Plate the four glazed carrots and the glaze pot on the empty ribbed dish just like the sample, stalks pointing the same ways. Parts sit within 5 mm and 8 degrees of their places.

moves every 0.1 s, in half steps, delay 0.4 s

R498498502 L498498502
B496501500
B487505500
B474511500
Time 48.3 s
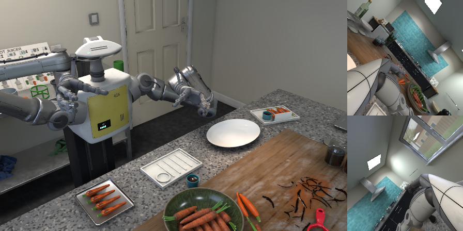C529 R444596441588500453454487412104t509490633i525612635m507613635r489613631e332600461 L520641513473508404404495527104t509510633i525388635m506387635r489387631e551694615

B462516500
B451519499
B445522499
B441523500
B442523500
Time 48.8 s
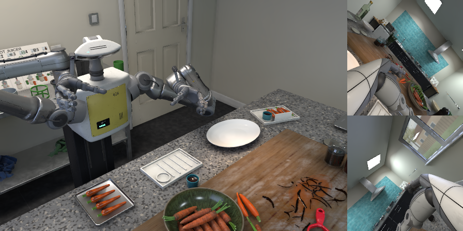C529 R441597447588500453454488412104t509490633i525612635m507613635r489613631e330601466 L517641519473509404404495527104t509510633i525388635m506387635r489387631e549694620

B445522500
B452519499
B462515500
B474510500
B487505500
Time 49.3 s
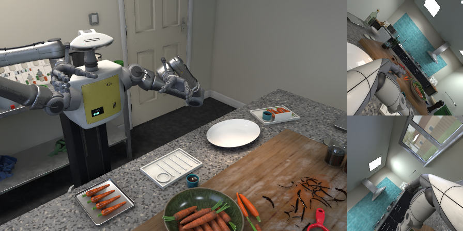C529 R427596477588500453453487412104t509490633i525612635m507613635r489613631e317600494 L503641548473508404404495527104t509510633i525388635m506387635r489387631e536694647

hold
hold
hold
hold
hold
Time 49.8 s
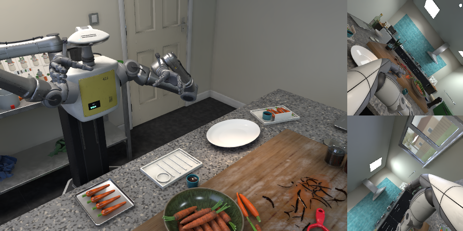C529 R420596491588500453453487413104t509490633i525612635m507613635r489613631e309600511 L497641563473508404404495527104t509510633i525388635m506387635r489387631e528694664

hold
hold
hold
Ri499500500m500496500 L498498502
Ri497500500m499475496r499483501
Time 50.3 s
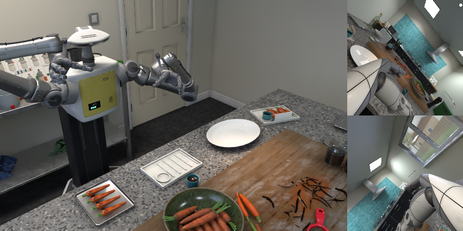C529 R420596490588500453453487412104t509490633i525612635m507613635r489613631e309600511 L497641562473508404404495527104t509510633i525388635m506387635r489387631e528694664

Ri494500500m499446477r499454491
Ri493500499m500443458r500434460
Rm501464454r501449443
Rm501486471r502478451
hold
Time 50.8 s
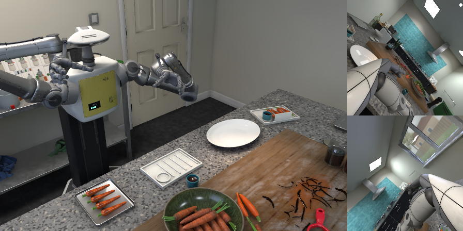C529 R421596490588500453453487412098t509490633i523612635m506597634r488603632e309600511 L497641562473508404404495527104t509510633i525388635m506387635r489387631e528694664

Rm500498493
Rm500500495
hold
hold
hold
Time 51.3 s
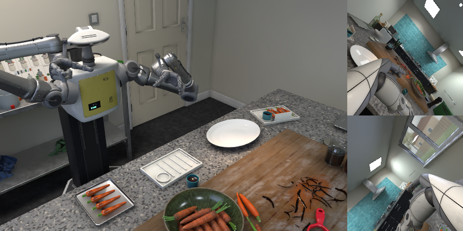C529 R421596490588500453453487412074t509490633i517612634m506547585r489543572e309600511 L497641562473508404404495527104t509510633i525388635m506387635r489387631e528694664

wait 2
R497504496510496497500t500503501i499497501 L503498506
R498510488521492491500t501506501i499490502 L512498511500498500500
R499518478532486485500t501509500i499487501 L523498519500492500500
R498524470542482482500t502510500i500487500 L536498527500488500500
R497532464555478474500t501510500i500489500 L548500538500482500500
R497538462566476469500t501510500i500490500 L552498543500478500500
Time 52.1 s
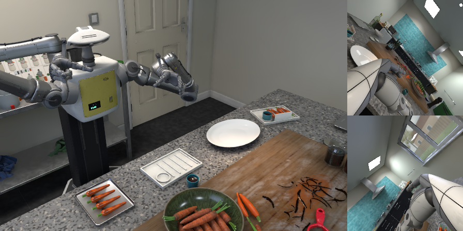C529 R421597489589501455455492411072t509491633i516611634m506547580r490543572e308601510 L497641563473508404404495527104t509510633i525388635m506387635r489387631e528694665

R495542464574476464500t502510500i500490500 L548498544500478500500
R495546464577476459500t501510500i500489500 L541498537500482500500
R497548466579478455500t502510500i501489500 L528500526
R500548468583480454500t501510500i500489500 L516498516500496498500
R502546471585484454500t501509500i500489500
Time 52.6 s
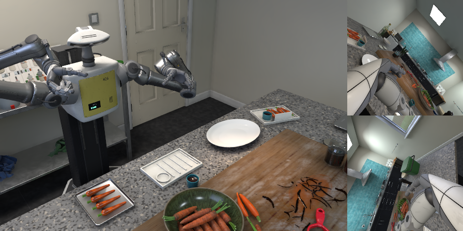C529 R421605481596499471474542413046t511507634i516591635m506547580r490543572e301615505 L509641571486508401401495513104t509510633i525388635m506387635r489387631e526694675

R502546473585488456500t501507500i499495500e478544503 L501500504498498500500
R507544477583492458500t501507500i500495500 L498500502
R509542479581496461500t501509500i500496500
R513538480582500463500t500506499i501490498m500500499r500500499
R515538480582504465500t500499500i500498500m500500501r499500500
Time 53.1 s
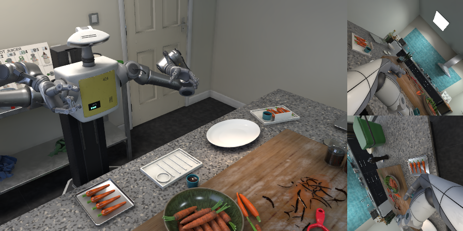C529 R422617473595479478513593466024t514521634i516575636m507547580r490543572e294633502 L515641576493509401400495507104t509510633i525388635m506387635r489387631e524694683

R518538481584508466500t500500501m500500501
R522538483586510468500t500502500i500499500m500500501
R524536483585514470500t501517496i502485495m500500497r500500498
R522536481585518472500t501503500i500501500m500500499r501500500
R520536483585522472500
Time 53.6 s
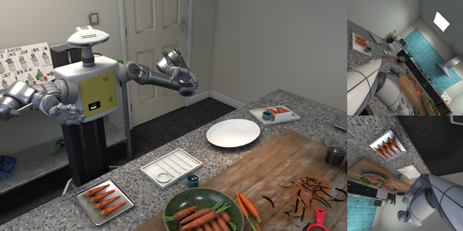C529 R425626467587472460541586529012t515529634i517567635m507547580r489543571e292639502 L515641576493508401400495506104t509510633i525388635m506387635r489387631e524694682

R520536483585526474500t499493502m500500502
R520538483585528474500m500500501
R518538481583530474500
R516538484579532475500
R514536484578534477500
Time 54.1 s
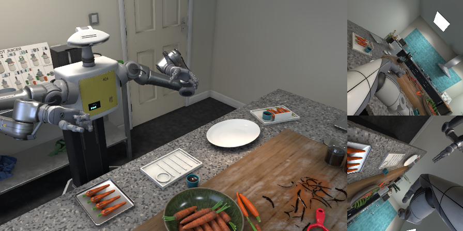C529 R431638459572497431568524570009t516533634i517568635m507547580r489543571e295639499 L515641576493508401400495506104t509510633i525388635m506387635r489387631e524694682

R514540484580540479500
R514544482582544481500
R514550484581546487500
R510554484580548493500
R506560487577550502500
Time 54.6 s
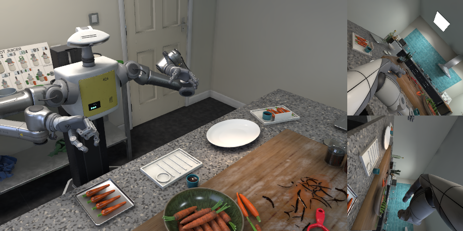C529 R435650453554540426584464541011t515531634i517570635m507547580r490543571e300645493 L515641576493508401400495506104t509510633i525388635m506387635r489387631e524694682

R501566492576550510500
R497568496573550516500
R495568497567548521500
R494560501556542523500
R492548503545534520500
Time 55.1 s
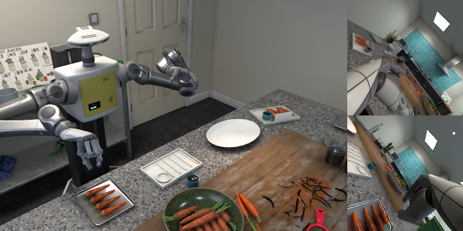C529 R437667448530583453584454471012t515531634i517570635m507547580r490543571e311650485 L515641576493508401400495506104t509510633i525388635m506387635r489387631e524694682

R492530503528524516500
R494516503516514510500
hold
R500500502502502502500
R500498502
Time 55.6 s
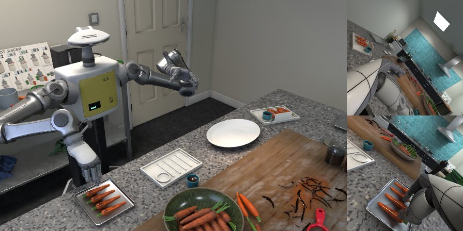C529 R434683449505600493570492429012t515531634i517570635m507547580r490543571e326654478 L515641576493508401400495506104t509510633i525388635m506387635r489387631e524694682

hold
hold
hold
R496496503 L499498504
L497498505
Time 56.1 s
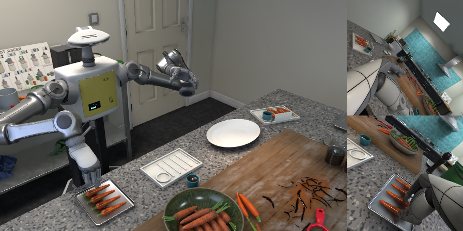C529 R434685450500600500565500424012t515531634i517570635m507547580r490543571e330655477 L515641576493508401400495506104t509510633i525388635m506387635r489387631e524694682

hold
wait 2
R498512502
R496528503
R496536503500498500500
R498534502
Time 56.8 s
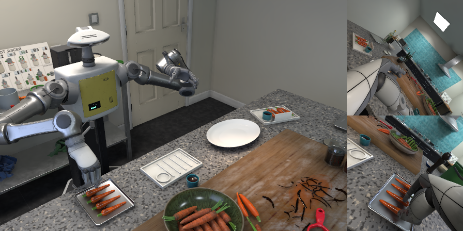C529 R433685450500600500565500424012t515531634i517570635m507547580r490543571e329654477 L514641576493508401400495506104t509510633i525388635m506387635r489387631e524694683

R498524502
R498516502
hold
hold
hold
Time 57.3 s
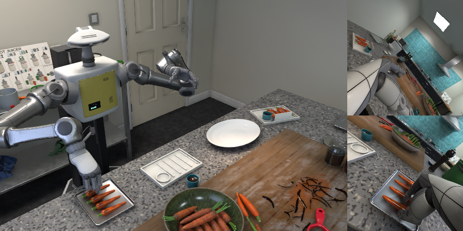C529 R433693450500600500566501425012t515531634i517570635m507547580r490543571e328657477 L514641576493508401400495506104t509510633i525388635m506387635r489387631e524694683

Rt501504500i500497500
Rt501506500i500496500
Ri500496500
Rt501505500i500495500
Rt500504500i500495500
Rt500501500i500499500
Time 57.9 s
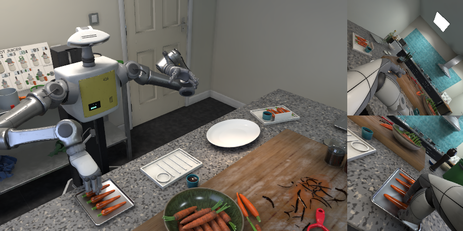C529 R433694450500600500566500425009t516533634i517569635m507547580r490543571e328658478 L514641576493508401400495506104t509510633i525388635m506387635r489387631e524694683

Rt500506498i501494498m500500499r500500499
Rt501512496i502489496m500500496r500500497
Rt501515495i502487495
Rt501514495r500500497
Rt501515495i502486495m500500497r500500497
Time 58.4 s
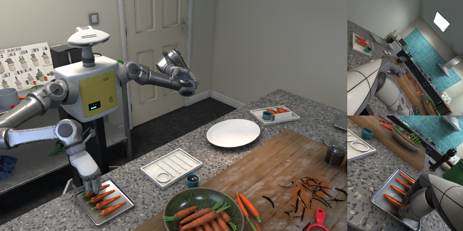C529 R433694450500600500566500425004t516536635i517565636m507547580r490543571e328658478 L514641576493508401400495506104t509510633i525388635m506387635r489387631e524694683

Rt501514495m500500497r500500497
Rt501514496m500500497r500500497
Rt501514496m500500497r500500497
Rt501514495m500500497r500501497
R498494502t501514495m500500497r500501497
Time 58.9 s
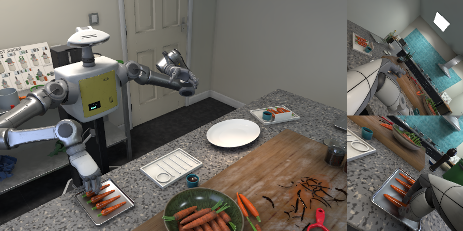C529 R433694450500600500566500425001t517538634i517564635m507548576r490544567e328658478 L514641576493508401400495506104t509510633i525388635m506387635r489387631e524694683

R498488502t501514495m500500497
R503470504t501514495m500500497r499501498
R509450507t501514495m500501497
R530440516500514500500t501514495r500501499
R559442530500534500500t501514496r500502499
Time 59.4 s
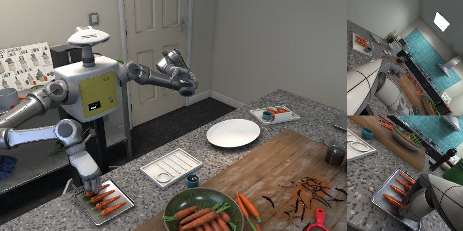C529 R433694450500600500566500425001t517538634i517564635m507548571r490544562e328658478 L514641576493508401400495506104t509510633i525388635m506387635r489387631e524694683

R583456543500552500500t501514496
R592470550498564500500t501514496
R594480554498570502500t501514495e664476490 L500498502
R594488554498570502500t501514495e660446504
R594490554498568502500t501514495e656430519
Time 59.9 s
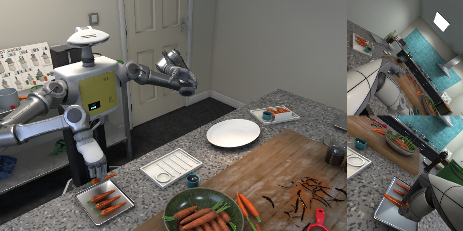C529 R439683453500600501557500418002t517538634i517564635m507549568r489546560e338656475 L514641576493508401400495506104t509510633i525388635m506387635r489387631e524694683

R594496552498568500500t501514495e650422534
R596498551498570500500t501514495e644408551
R594500550498570500500t500514495e645408569
R591502548500568500500t500514495e643424583
R587508549500566500500t500514495e640448596
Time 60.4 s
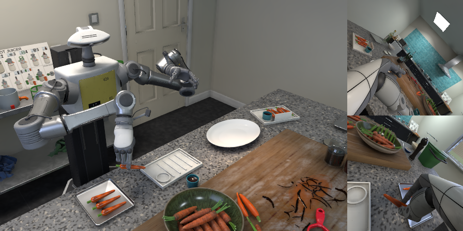C529 R466678467500600501495501400002t517538634i517564635m507549568r489547560e377648474 L515641576493508401400495506104t509510633i525388635m506387635r489387631e524694683

R579514544498558498500t500514496e626470598
R565522535498542498500t500514496e601488589 L496498501
R541524523500524498500t500514495e570498565
R520518511500510498500t500514495e537502537
R505510503t500514495e516502516
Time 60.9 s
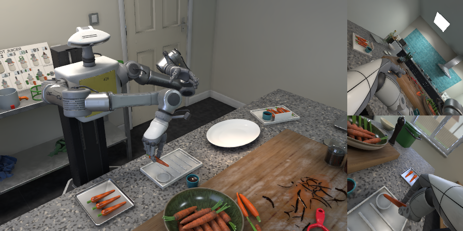C529 R490680480499600501438500422002t517538634i517564635m507549568r489547560e414628493 L515641576493508401400495506104t509510633i525388635m506387635r489387631e524694683

Rt500514495
Rt500514495
R496500501t500514495
Rt500514495
R496506501t500514496
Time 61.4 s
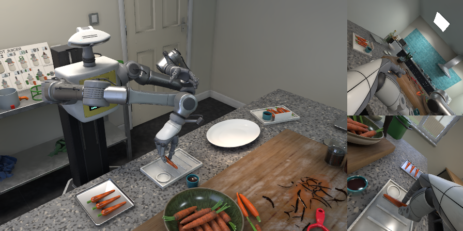C529 R498685484500600500426500433002t517538634i517564635m507549568r489547560e429625508 L515641576493508401400495506104t509510633i525388635m506387635r489387631e524694682

R496518503500502500500t500514496e510500511
R496528503t500514495e512498514
R496526503t500514495e512502511
R496522501t500514495e509504509
R496516499t500514495e509502509
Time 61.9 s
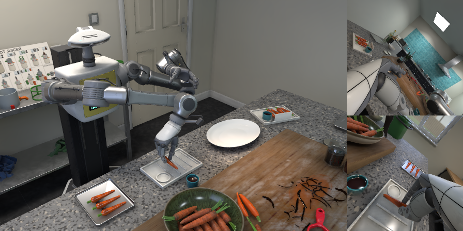C529 R498686485500600500426500433002t517538634i517564635m507549568r489547560e429626507 L515641576493508401400495506104t509510633i525388635m506387635r489387631e524694683

R496508499t500507498i501493498e507502507
R496502501t500500501i500499500
Rt500499500i500501500
hold
Rt500499499i500501499
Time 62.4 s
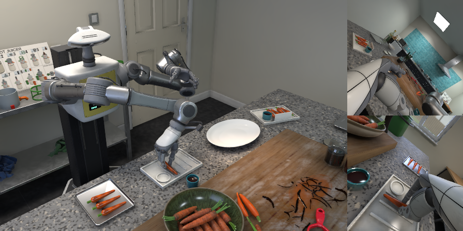C529 R498693485500600500426500433002t517538634i517564635m507549568r489547560e430624510 L515641576493508401400495506104t509510633i525388635m506387635r489387631e524694683

Ri500501500
Rt500499500i500501500
hold
hold
Ri499501500
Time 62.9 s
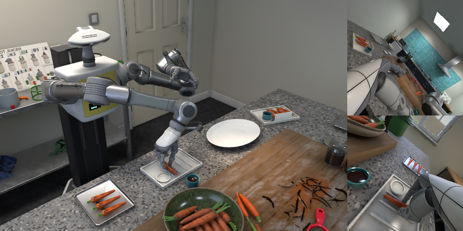C529 R498693485500600500426500433005t516536634i517566635m507549568r489547560e430624510 L515641576493508401400495506104t509510633i525388635m506387635r489387631e524694683

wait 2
Ri500501500
hold
R496500501
hold
Rt500499500
R496500499
hold
R496498501i499500500
R496492501i500499500
R496482499t500498500i500501500e506486513
R489462495t500497500i500502500m500500502r500498504e500468516
R480444489500496500500m500499508r500497507e485460506
R454442472502476502500t500498500i500502500m500499505r500497507
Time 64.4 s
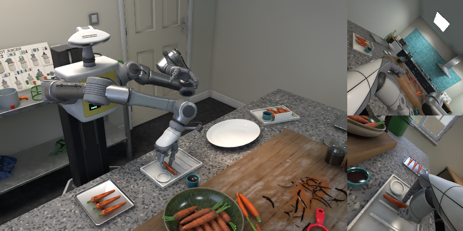C529 R498693485500600500426500433007t516535634i517567635m507549568r489547560e430624510 L515641576493508401400495506104t509510633i525388635m506387635r489387631e524694683

R431454453505456503500m500499508r500499507
R417468441505442505500m500500506r500499505
R415480441505436507500
R416486445503432510500e383474445
R416492445503432510500m499500501e380482450
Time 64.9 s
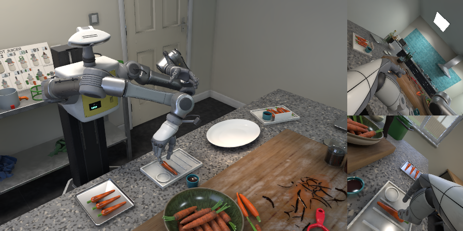C529 R494683482499600501430500428011t515532634i517569635m507548573r489544566e425615509 L515641577493508401400495506104t509510633i525388635m506387635r489387631e524694683

R413496443501432508500e374494453
R413500441501432508500e371504457
R411504442501432508500m500500501e370514465
R413504443499432508500e371520473
R414510445497434508500e372526481
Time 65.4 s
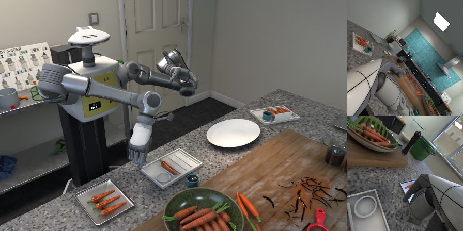C529 R475678468492600502475499403011t515532634i517570635m507547579r489543571e394605492 L515641576493508401400495507104t509510633i525388635m506387635r489387631e524694683

R418514447497436506500e381530488
R429522455497450505500
R445526465498466502500
R469524480500482502500
R487518492
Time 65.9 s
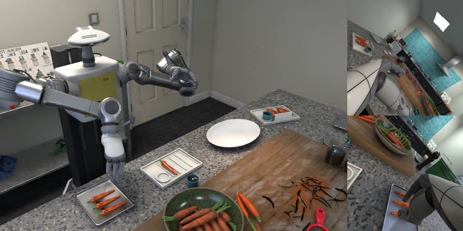C529 R451679451484598492542500409011t515531634i517570635m507547580r489543571e360608484 L515641576493508401400495507104t509510633i525388635m506387635r489387631e524694683

R496510499
hold
hold
hold
hold
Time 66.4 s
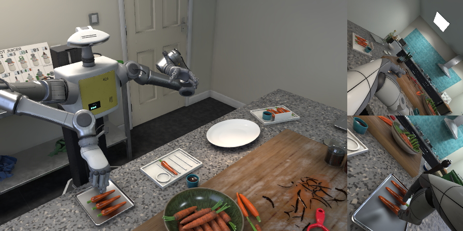C529 R439685443484598487565500424011t515531634i517570635m507547580r489543571e344614482 L514641576493508401400495506104t509510633i525388635m506387635r489387631e524694683

hold
R502496502
hold
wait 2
R498514502
R499528504
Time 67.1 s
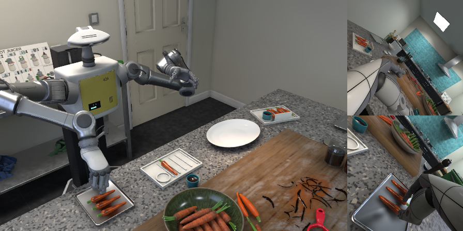C529 R440686443484598487565500424011t515531634i517570635m507547580r489543571e344614482 L515641576493508401400495506104t509510633i525388635m506387635r489387631e524694683

R498534502500498500500
R498528502
R496522503
R498514502
R498508500
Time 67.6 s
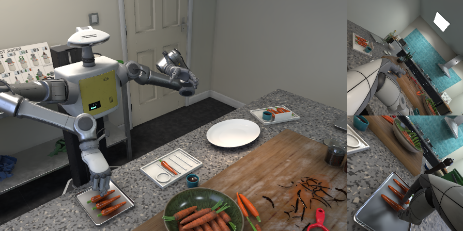C529 R440690443484598487565500424011t515531634i517570635m507547580r489543571e345615482 L515641576493508401400495506104t509510633i525388635m506387635r489387631e524694683

hold
R498498502
Rt500501500
Rt501504500i500497500
hold
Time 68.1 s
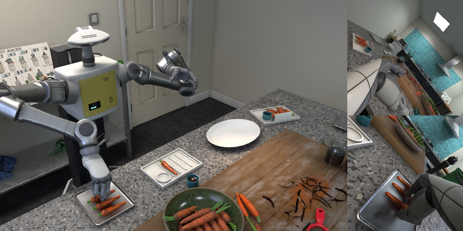C529 R439694443484598487566500424011t515531634i517570635m507547580r489543571e345618481 L515641576493508401400495506104t509510633i525388635m506387635r489387631e524694683

Rt501504500i500496500
Rt501503500i500496500
Rt501503500i500496500
Rt501503500i500501500
Rt500503499i500496499m500500499
Rt500508497i501491497m500500497r500501497
Rt501512496i502485495r500500497
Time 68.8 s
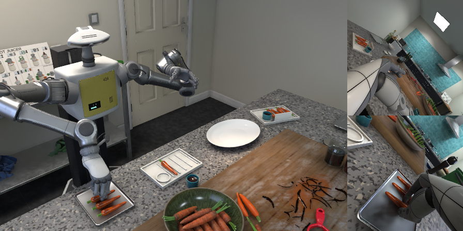C529 R439694443484598487566500424005t516536634i517567635m507547580r489543571e345618481 L515641576493508401400495506104t509510633i525388635m506387635r489387631e524694683

Rt501513496i502487496m500500496r500500497
Rt501513496m500500497r500500497
Rt501513496m500500497r500500497
Rt501513496i502488496m500500497r500501497
Rt501513496m500500497r500501497
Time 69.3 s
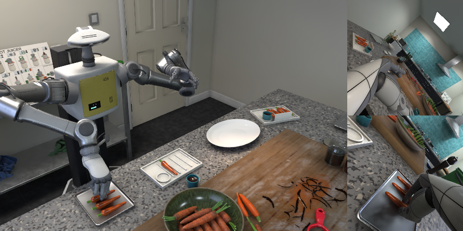C529 R439694443484598487566500424003t516537634i517565635m507547579r489544569e345618481 L515641576493508401400495506104t509510633i525388635m506387635r489387631e524694683

Rt501513496m500500497r500501497
R498492500t501513496m500500497r500501497
R500482502t501513496m500500497
R505462505t501513496m500500497r500501498e505480507
R512446511500496498500t501513496m500500497r500501498e507474509
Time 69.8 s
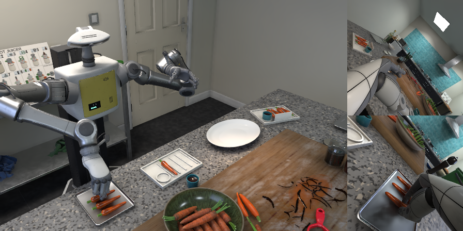C529 R439694443484598487566500424002t516538634i517564635m507548574r489544564e345618481 L515641576493508401400495506104t509510633i525388635m506387635r489387631e524694683

R536438527500482498500t501513496m500501498r500501499e515474508
R558446542500464500500t500513496e527476506
R574460554498450502500t500512496
R581474558500442500500t500512496
R581484560500438500500t500513496
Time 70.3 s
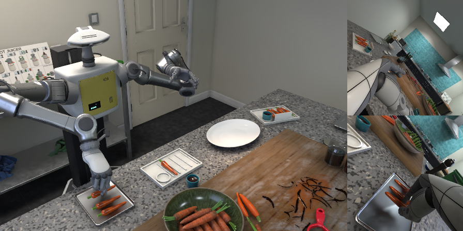C529 R441688444485598487566500425002t516538634i517564635m507548569r489546561e345615482 L515641576493508401400495506104t509510633i525388635m506387635r489387631e524694683

R581490558500438498500t500513496
R581494558502438498500t500513496e556496498
R581498558502438498500t500512496e564496499
R583498557502438498500t500512496
R583500557502438498500t500513496
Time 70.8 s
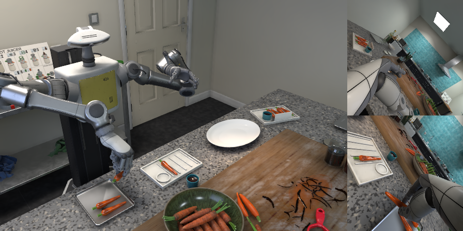C529 R460679457491598481592501460002t516538634i517564635m507549568r489546560e353610483 L515641576493508401400495506104t509510633i525388635m506387635r489387631e524694683

R581504558500436500500t500513496
R581506558500438500500t500513496
R581508558502438498500t500512496
R578512554502442498500t500512496e593558501
R563520544500456500500t500512496e586548508
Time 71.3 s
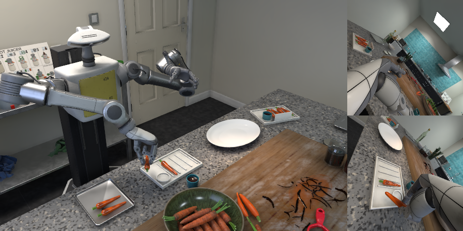C529 R479678470502598479600500510003t516538634i517564635m507549568r489546560e369611483 L515641576493508401400495506104t509510633i525388635m506387635r489387631e524694683

R547524534500472500500t500513496e566540509
R525522521t500513496e539528505
R509516509500496498500t500512496e518518502
R500508502t500512496e508508501
Rt500512496
